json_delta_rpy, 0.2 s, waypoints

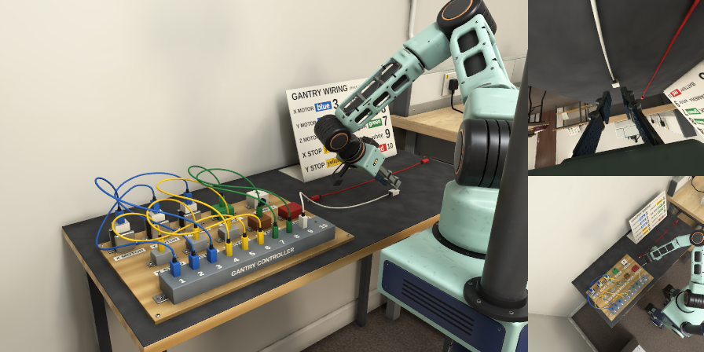R 422 -245 49, 1 -79 -61, 100 2 0, 24. Base. Camera -309 676 514, 76 -53 -37, -58 -82 -1

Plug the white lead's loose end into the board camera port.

{"arm": {"position": {"x": 3.6, "y": -10.0, "z": -19.9}, "rotation": {"roll": 0.1, "pitch": 0.1, "yaw": 0.0}}, "base": {"forward": 0.4, "left": -0.3, "turn_left": 0.0}}
